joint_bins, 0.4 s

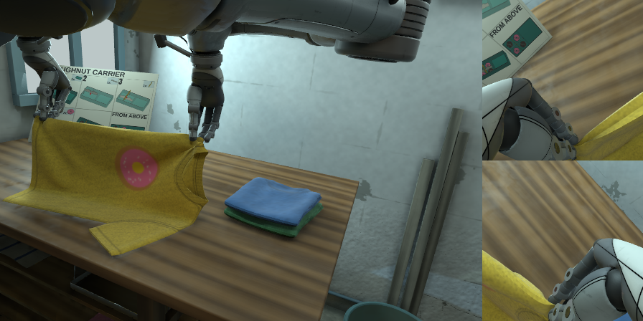R joints 79 47 -67 98 -100 85 -125, 550 -71 177, -41 -9 -91, 89 19 -42, 0, tips 17 39 135, 25 55 136, 5 54 136, -11 52 132. L joints 40 72 -33 139 75 -100 80, 474 294 177, -41 -9 -91, -89 -19 42, 0, tips 17 -43 135, 26 -55 136, 8 -56 136, -11 -51 132. Torso joints 665. Camera -35 -429 344, 88 37 -30, 41 -91 8

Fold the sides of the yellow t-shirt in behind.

123 125 124 124 122 122 126 0 128 128 128 128 128 128 128 128 128 128 128 128 122 124 121 123 115 133 124 0 128 128 128 128 128 128 128 128 128 128 128 128 128
